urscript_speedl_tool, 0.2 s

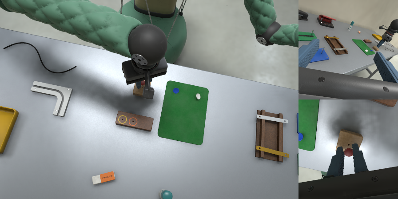R 29 652 276, 0 100 -1, -95 0 -31, 18. L 641 536 306, -79 7 -61, -60 -25 76, 110. Camera 700, 7 94 32, 100 -7 0

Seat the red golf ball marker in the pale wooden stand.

speedl(in_tool([-0.007, 0.005, 0.015, 0.03, -0.01, 0.00]), a=5) # right
rq_move(224) # right
speedl(in_tool([0.000, 0.000, -0.001, 0.00, 0.00, 0.00]), a=5) # left
rq_move(0) # left
